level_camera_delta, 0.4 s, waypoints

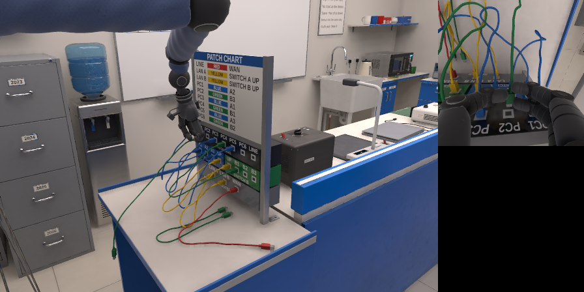R -108 421 1246, 15 96 24, -56 -12 82, 6, tips 0 -17 159, 15 9 161, -15 15 160. Base. Camera 1464, -1 34 94, 100 2 0

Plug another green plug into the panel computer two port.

R501499501500500500494t500519487i500484490m500484491
